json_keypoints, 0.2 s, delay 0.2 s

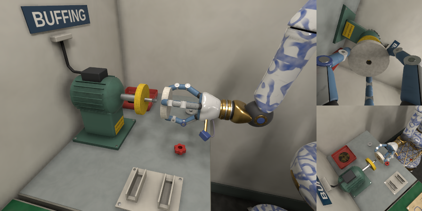R 619 -2 160, 100 0 0, 0 0 100, 93, tips 0 -56 146, 47 27 146, -46 26 147. Base. Camera 535 461 427, 21 -83 -51, -97 -25 0
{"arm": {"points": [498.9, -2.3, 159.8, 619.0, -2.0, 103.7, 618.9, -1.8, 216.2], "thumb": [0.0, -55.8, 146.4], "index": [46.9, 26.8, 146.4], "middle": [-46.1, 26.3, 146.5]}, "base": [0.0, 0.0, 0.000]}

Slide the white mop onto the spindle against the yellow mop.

{"arm": {"points": [513.6, -3.5, 161.0, 633.6, -3.2, 112.1, 633.5, -3.0, 210.2], "thumb": [0.0, -33.2, 143.6], "index": [14.9, 10.8, 139.4], "middle": [-14.9, 9.3, 139.5]}}
